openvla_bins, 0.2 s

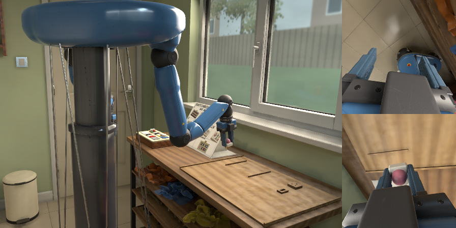R 299 152 1484, 12 95 28, -87 23 -44, 37. L -410 122 1853, -2 98 18, 94 8 -34, 94. Base. Camera 548, 2 -98 -18

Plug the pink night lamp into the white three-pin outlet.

102 122 155 132 126 130 0 128 128 128 128 128 128 255 128 128 128
